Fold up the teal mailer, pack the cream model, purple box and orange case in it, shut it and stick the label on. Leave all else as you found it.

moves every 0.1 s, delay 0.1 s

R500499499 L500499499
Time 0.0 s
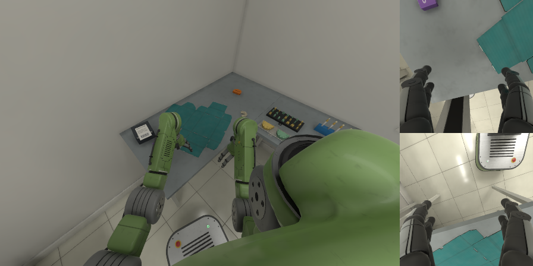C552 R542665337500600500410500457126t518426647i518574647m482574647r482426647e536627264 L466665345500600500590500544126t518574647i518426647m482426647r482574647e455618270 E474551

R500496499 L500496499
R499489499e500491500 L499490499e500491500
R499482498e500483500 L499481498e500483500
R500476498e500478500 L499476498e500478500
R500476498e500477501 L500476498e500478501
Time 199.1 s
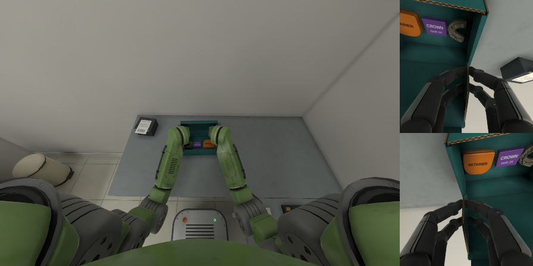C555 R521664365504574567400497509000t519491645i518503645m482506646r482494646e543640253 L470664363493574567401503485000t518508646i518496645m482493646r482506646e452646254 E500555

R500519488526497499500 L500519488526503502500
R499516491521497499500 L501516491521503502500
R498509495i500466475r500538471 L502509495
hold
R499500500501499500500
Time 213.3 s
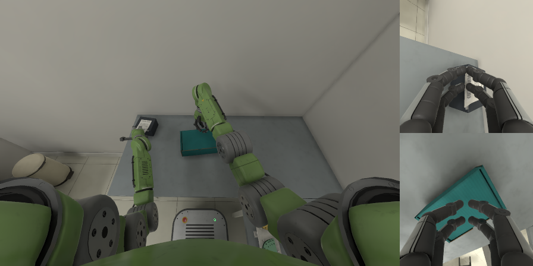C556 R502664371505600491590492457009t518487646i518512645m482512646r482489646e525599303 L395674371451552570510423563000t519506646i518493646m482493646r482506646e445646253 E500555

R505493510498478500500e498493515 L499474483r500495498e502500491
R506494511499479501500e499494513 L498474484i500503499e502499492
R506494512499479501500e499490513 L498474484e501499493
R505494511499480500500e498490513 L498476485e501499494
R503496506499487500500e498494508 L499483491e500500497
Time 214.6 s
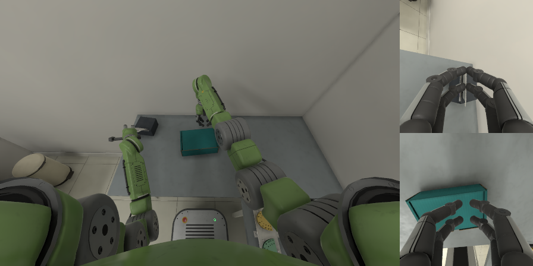C555 R505660380508599490600492503012t518486647i518514647m482515647r482486646e524593312 L394659362451552570510423563000t519506646i518493646m482493646r482506646e447646246 E500555

hold
L520494497501498500500
L540491496502496500500
L553493496503495500500
L557497497504495500500
L560500497504495500500
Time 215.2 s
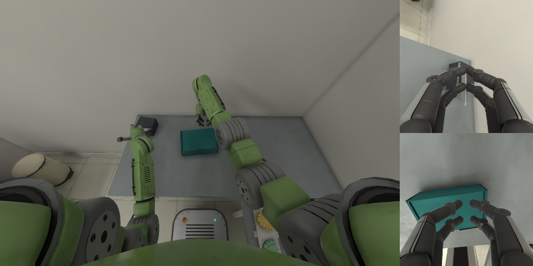C555 R505660380508599490600492503012t518486647i518514647m482515647r482486646e524593312 L410656361447550569506421561000t519506646i518493646m482493646r482506646e448646243 E500555

L560501497504495500500
L559502496504495500500
L559502495503495500500
R501499498 L560502494503495500500
R501499497500499500500 L560502492503494500500
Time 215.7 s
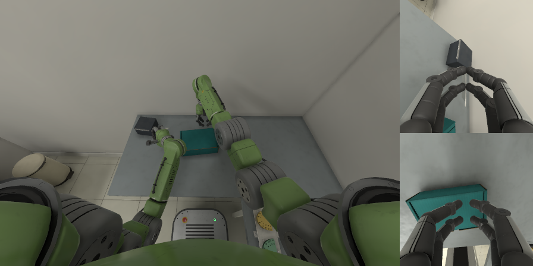C555 R505660380508599490600492503012t518486647i518514647m482515647r482486646e524593312 L437657359441545567501418557000t519506646i518493646m482493646r482506646e449646246 E500555

L559503490503494499500
L559503489503495499500
L558504489503495500500
L558504489503495500500
L558504489503495500500
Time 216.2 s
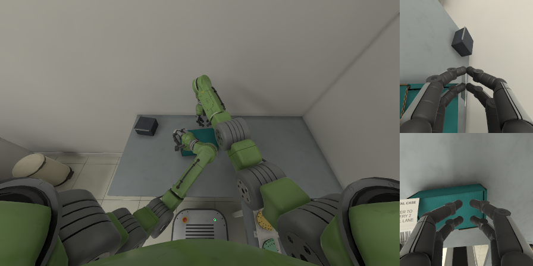C555 R505660379509599490600492504012t518486647i518514647m482515647r482486646e524593312 L468658354435541564496414551000t519506646i518493646m482493646r482506646e459644256 E500555

R499500497501500501500 L556505488503495500500
R491504490503498502500 L544511490503496499500
R482509483504496504500 L529518493503498499500
R478512478505495505500 L514522496503499500500
R478512479505495505500 L503521498503500500500
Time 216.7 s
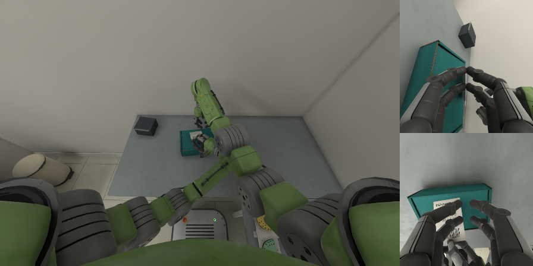C556 R501662376506600494600495506012t518486647i518514647m482515647r482486646e523598306 L492663349430536561492411544000t519506646i518493646m482493646r482506646e475639263 E500555

R483515482504497503500 L499513499502500500500
R489518486502498502500
R495520491501499501500
R499519494
R500514496 L500500500
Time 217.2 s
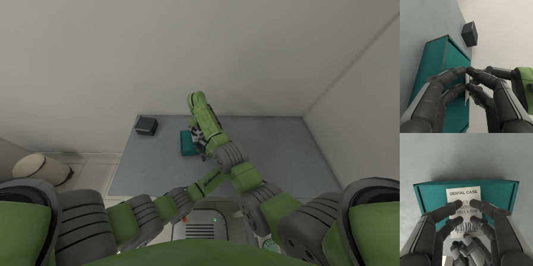C555 R494671368501600500599499512012t518486647i518514647m482515647r482486646e523609297 L493669350429534562493409541000t519506646i518493646m482493646r482506646e477639264 E500555

R500511497
R500509498 L499499500
R500509499 L499499501
Lm500507497
hold
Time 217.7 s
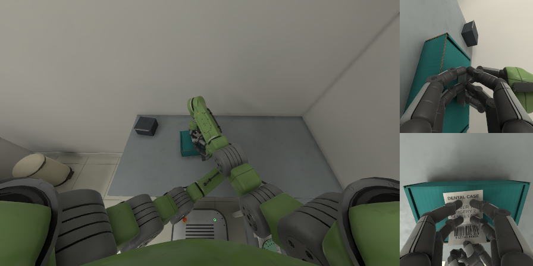C555 R493676368500600500599500512012t518486646i518514647m482514646r482487646e523611297 L493669350429534562493409542000t519506646i518493646m482490647r482505646e477639265 E500555

Rr500498501 L500499500
hold
Rt501499501i500501500
Rr500498502 Lt500501500i500500499m500504498r500499499
Lt500507501i500494500m500497499r500507500
Rr500497502 Lt500510501i500490501m500493499r500512500
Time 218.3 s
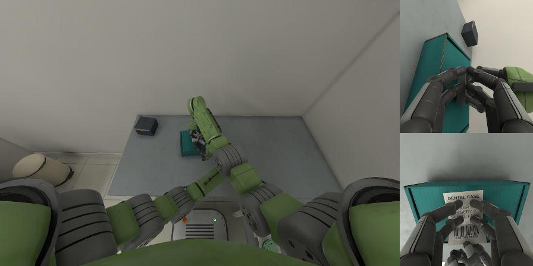C555 R493676368500600500599500512012t518486646i518514646m482514646r482487646e523611297 L493669351429534562493409542000t519507646i518493646m482490647r482505646e477639265 E500555

Lt500509501m500493499
Rt501498501 Lm500494499
Rr500496501 Li500497500m500496500
Rt500497501 Lm500497500
Rt500497501r500495501
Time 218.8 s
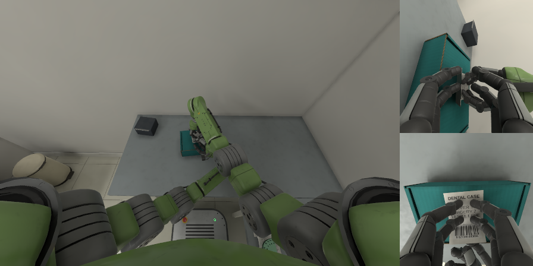C555 R493676369500600501599500512012t519487646i518515646m482515647r482487647e524611297 L493669351429534562493409542018t519517647i518483647m482482646r482517646e477639265 E500555

L500500498
Rt500497501 L500499497m500499500
Ri500501501 L500499497m500501500
L500498496
L500498495m500503499
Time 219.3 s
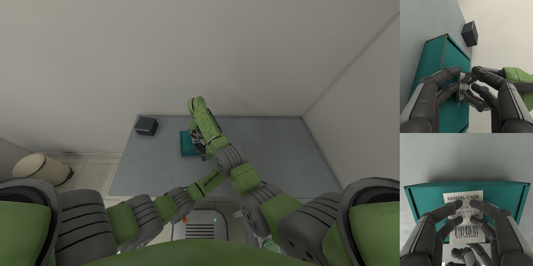C555 R493676368500600501599500512012t519486646i518514646m482514647r482485647e523611297 L493669350429534562493409542019t519517647i518483647m482479647r482517646e476639265 E500555

Rt500497501 L500498495m500505499
Rt500497501 L500498494m500506498
Rt500497502 L500497493m500508498
Rr500498501 L501497491m500509497
L502497489m500510497
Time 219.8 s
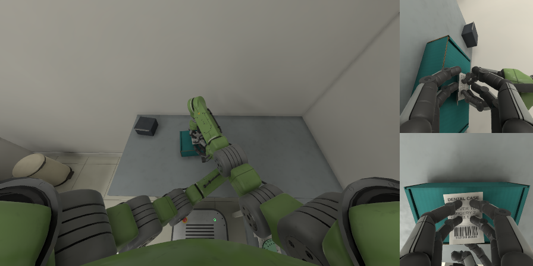C555 R493676368500600501599500512012t518486646i518514646m482514647r482484647e523611297 L493669347429534562493409542019t519517647i518483647m482477648r482517646e476639263 E500555

R501506498i500502501r500499501 L502496488m500511496
L501498488m500502499
Rr500500501 L501499494m500497501
Rt500496502 L500500498
hold
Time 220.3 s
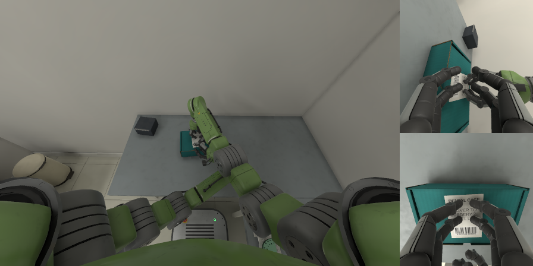C555 R493676369500600501599500512012t518486647i518514647m482515647r482484647e524611297 L494667343430534562493409541019t519517647i518483647m482485646r482517646e475640261 E500555

Rt501495502
Ri500502501r500501500
hold
Rt500495501 L499500501
Ri500503501
Rt500495501
Rr500502500 L499500500
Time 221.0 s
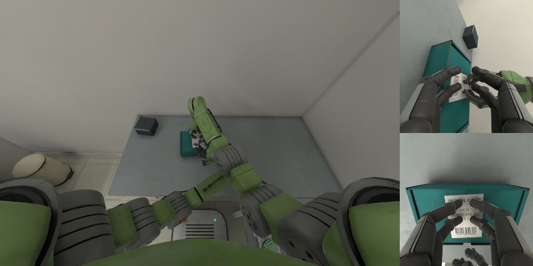C555 R493676369500600501599500512013t519485647i518514647m482515647r482484647e524611297 L494668344429534562493409542019t519517647i518483647m482483646r482517646e475640262 E500555

hold
hold
R501495499 L499499489
R501488500499501500500 L496498478
R500492504500502500500t500500501i500501501 L482497476
R499504505500503500500t500503500i500499500 L467496480
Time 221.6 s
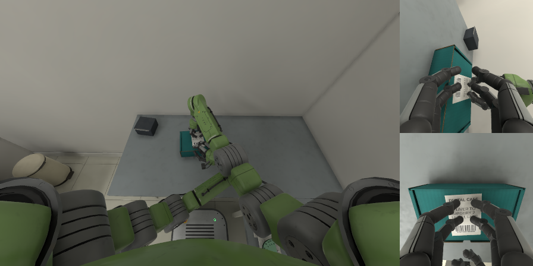C555 R493673368500600500599500511019t519481648i518517647m482515647r482486647e523610296 L492667337430535562493409542019t519517647i518482647m482483646r482517646e472641258 E500555

R499511504t500504499i500498499r500499500 L457496485
R499511502 L454496489
R500508499 L453493493
R501506498i500499500 L452490497
R502497497 L452488500
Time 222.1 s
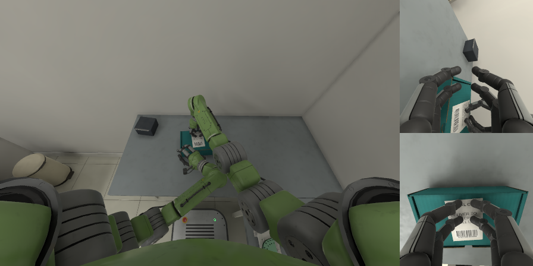C555 R493676371500600501600500508014t519485647i518515646m482515647r482486647e523610300 L470664332430535562492409542019t519517647i518482647m482483646r482517646e454646248 E500555

R502487494i500498500 L452487500
R502485484i500499500 L452487499
R502492472 L456487497
R502503472 L473491497
R502510481i500501500 L491496498
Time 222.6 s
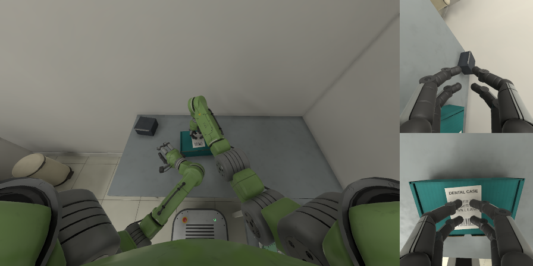C555 R494672363500600501600500508013t519485647i518514646m482515647r482486647e525612293 L446658331430535562492410542019t519517647i518482647m482483646r482517646e441645234 E500555

R502515491
R501514498
R501508500
R501505499
R501497498
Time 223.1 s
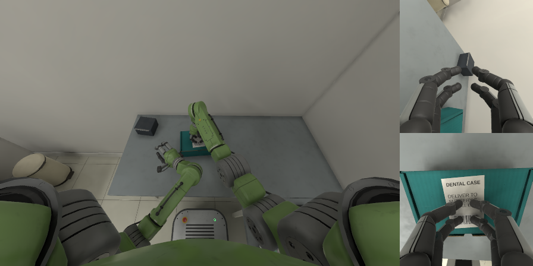C555 R494676361499600501600501509012t519486646i518514646m482514647r482486647e526616290 L445658332429534562493409542019t519517647i518482647m482483646r482517646e440645234 E500555

R501489497t500499501i500500501
R502486489
R503491480
R502502482
R501510491
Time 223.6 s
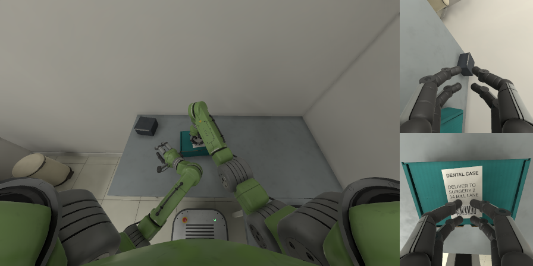C555 R495673355500600500600500508013t519485647i518514647m482515647r482485647e527616285 L445658331429534562493409542019t519517647i518482647m482483646r482517646e440645233 E500555

R500513497
R500512500
R500507500 L500500500
R501505499t500499500
R501500499
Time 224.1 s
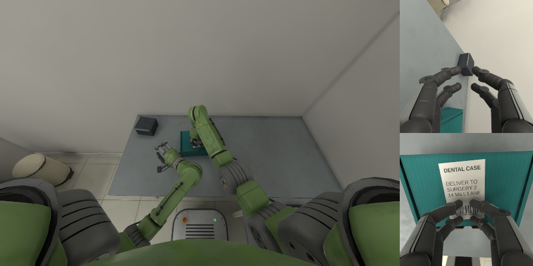C555 R495677355500600501600500508011t518486646i518514646m482515647r482485647e528618285 L445658332429534562493409542019t519517647i518482647m482483646r482517646e440645234 E500555

R501494499i500501500
R500488499t500499500
R500485499
R500490497
hold
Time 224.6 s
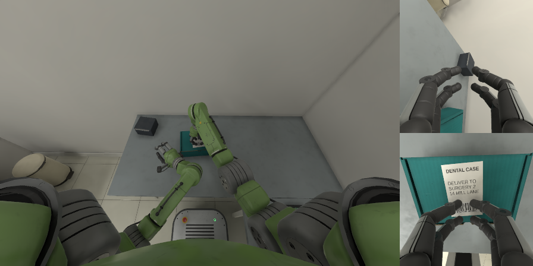C555 R495672354500600500600500508013t518485646i518515646m482515647r482485647e528616284 L445658331429534562493409542019t519517647i518482647m482483646r482517646e440645233 E500555

R501499499
hold
hold
hold
hold
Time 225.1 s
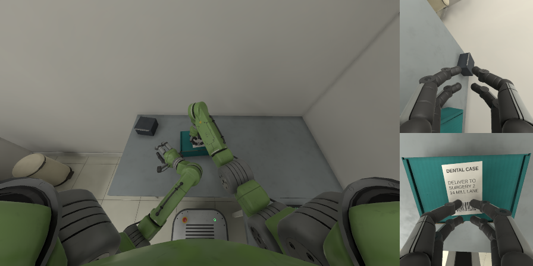C555 R495672354500600500600500508014t518485646i518515646m482515647r482485647e528616284 L445658332429534562493409542019t519517647i518482647m482483646r482517646e440645233 E500555

L501499498
hold
hold
hold
R505486500500501500500t500495500i500506500m500506500r500494500 Lt500505500i500495500m500495500r500505500
R512474500500503501500t500489500i500511500m500511500r500489500 Lt500511500i500489500m500489500r500511500
